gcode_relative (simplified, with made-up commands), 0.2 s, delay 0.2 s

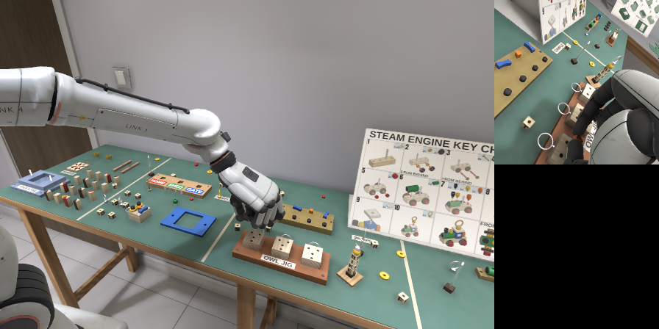R 413 -366 72, 2 -1 -100, -7 -100 1, 0, tips 25 51 154, 26 80 156, 9 64 89, -15 61 79, -31 60 72. Camera -124 -455 530, 87 19 -45, 23 -97 2

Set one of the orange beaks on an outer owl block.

G91 G1 X-0.5 Y-0.1 Z-0.7 A0.1 B0.0 C-0.3 S0.1
